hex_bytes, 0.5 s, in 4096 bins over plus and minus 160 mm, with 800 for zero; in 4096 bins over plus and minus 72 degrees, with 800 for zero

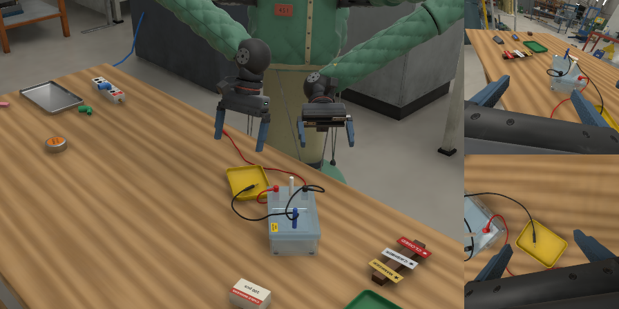R 1 701 1225, -18 94 -29, -84 0 54, 110. L 224 719 1243, -1 28 -96, -100 0 1, 110. Camera 1640, -1 52 86, 100 2 0

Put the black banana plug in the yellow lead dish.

done
